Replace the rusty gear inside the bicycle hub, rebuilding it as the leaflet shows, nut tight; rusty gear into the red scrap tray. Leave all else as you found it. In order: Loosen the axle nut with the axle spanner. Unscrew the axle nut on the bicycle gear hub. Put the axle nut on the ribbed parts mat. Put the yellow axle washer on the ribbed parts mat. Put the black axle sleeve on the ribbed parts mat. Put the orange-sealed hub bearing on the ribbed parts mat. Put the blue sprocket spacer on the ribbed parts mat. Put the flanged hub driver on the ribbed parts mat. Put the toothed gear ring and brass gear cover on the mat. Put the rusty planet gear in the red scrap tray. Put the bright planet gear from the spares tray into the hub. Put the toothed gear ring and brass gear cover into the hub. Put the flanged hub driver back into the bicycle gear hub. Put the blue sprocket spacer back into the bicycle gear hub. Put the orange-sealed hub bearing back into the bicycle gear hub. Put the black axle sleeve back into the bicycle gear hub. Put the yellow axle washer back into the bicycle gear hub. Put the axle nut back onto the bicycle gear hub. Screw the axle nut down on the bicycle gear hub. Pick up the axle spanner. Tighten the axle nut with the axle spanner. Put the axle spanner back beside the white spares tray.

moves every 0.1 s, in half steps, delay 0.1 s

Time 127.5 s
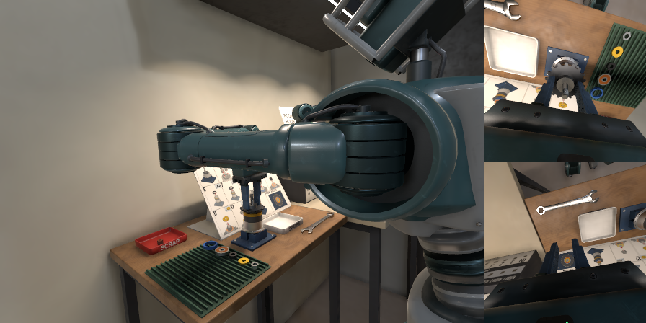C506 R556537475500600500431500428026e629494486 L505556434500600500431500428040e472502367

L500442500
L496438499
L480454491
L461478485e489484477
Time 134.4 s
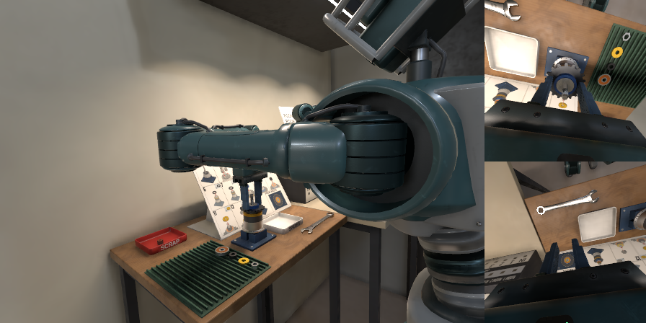C506 R556537475500600500431500428026e629494486 L505556434500600500431500427051e472502367

L500498500
hold
hold
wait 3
L500482500
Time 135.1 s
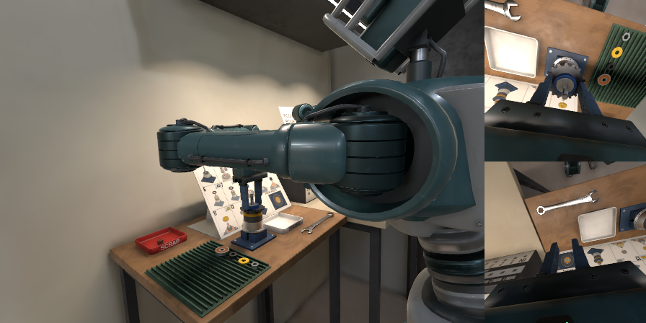C506 R556537475500600500431500428026e629494486 L505555434500600500431500427050e472502367

L500460500
L500444500
L497440497
L486454486
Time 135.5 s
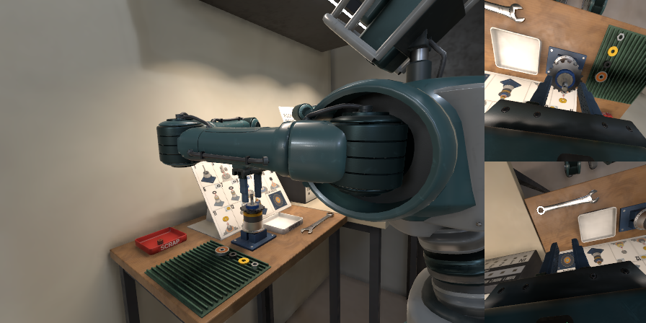C506 R556537475500600500431500428026e629494486 L505548434500600500431500427050e472499367

L469478471
L454512459
L447538451
L447556451e472526437
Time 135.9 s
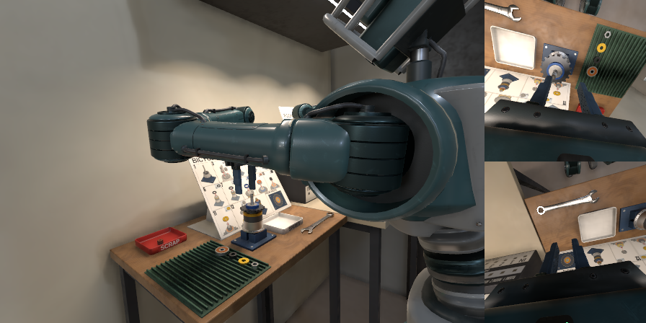C506 R556537475500600500431500428026e629494486 L499543428500600500431500427050e469497361

L450564454499500501503e478522440
L455570457
L459574461500500500500
L464578469
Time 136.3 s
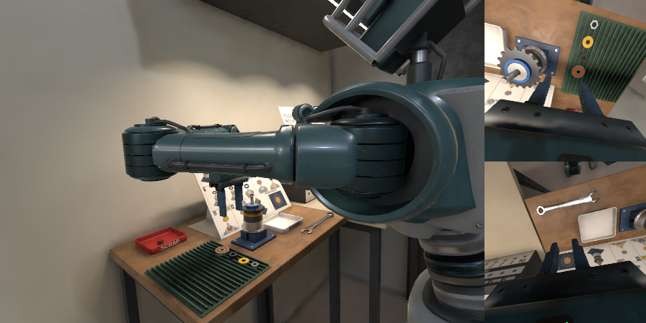C506 R556537475500600500431500428026e629495486 L489557418500600500431500427053e464503348

L471582476
L482568484
L492550491
L497530497
